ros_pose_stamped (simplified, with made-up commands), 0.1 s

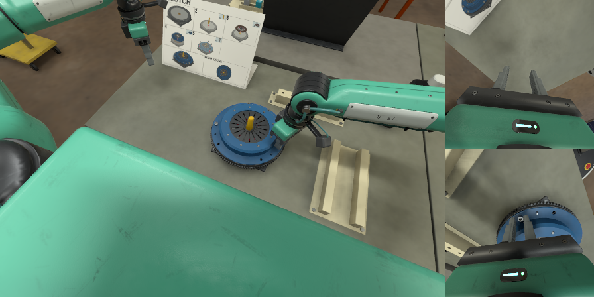R 455 -28 900, -1 1 -100, -88 48 1, 17. L 552 495 989, -1 -1 -100, -73 -68 1, 46. Base. Camera 115 28 1402, 44 19 -88, 40 -92 0
right_pose: {position: {x: 0.4552, y: -0.0275, z: 0.8996}, orientation: {x: 0.508, y: -0.861, z: -0.006, w: 0.001}}
right_gripper: {position: 0.0175}
left_pose: {position: {x: 0.5521, y: 0.4947, z: 0.9890}, orientation: {x: 0.916, y: -0.401, z: -0.003, w: 0.006}}
left_gripper: {position: 0.0459}
base: {forward: 0.0000, left: 0.0000, turn_left: 0.000}

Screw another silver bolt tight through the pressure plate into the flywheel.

right_pose: {position: {x: 0.4679, y: -0.0318, z: 0.9109}, orientation: {x: 0.506, y: -0.862, z: -0.006, w: 0.001}}
left_pose: {position: {x: 0.5521, y: 0.4948, z: 0.9890}, orientation: {x: 0.916, y: -0.401, z: -0.003, w: 0.007}}
base: {forward: -0.0001, left: 0.0002, turn_left: 0.000}
